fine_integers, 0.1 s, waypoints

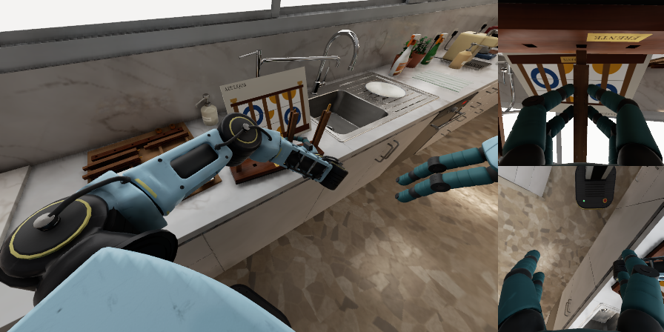R 380 -159 1243, 0 0 -100, 0 100 0, 112, tips 19 -66 131, 19 66 131, -19 66 131, -19 -66 131. L 631 167 1029, 58 78 -24, -80 60 0, 13, tips 19 14 130, 19 -15 130, -19 -13 130, -19 13 130. Base. Head 32 49. Camera 121 40 1466, 56 35 -75, 52 -85 0
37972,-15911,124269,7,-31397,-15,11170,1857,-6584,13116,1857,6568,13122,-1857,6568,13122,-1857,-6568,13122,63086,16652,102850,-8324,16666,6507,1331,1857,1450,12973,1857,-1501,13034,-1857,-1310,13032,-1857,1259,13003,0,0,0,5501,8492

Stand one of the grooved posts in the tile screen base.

37986,-15919,124262,8,-31407,-4,11170,1857,-6583,13116,1857,6567,13123,-1857,6567,13123,-1857,-6567,13123,63007,16696,102214,-8258,16543,6552,26,1857,-1042,11575,1857,2383,10294,-1857,2357,10414,-1857,-2245,10699,-22,3,-10,5416,8491
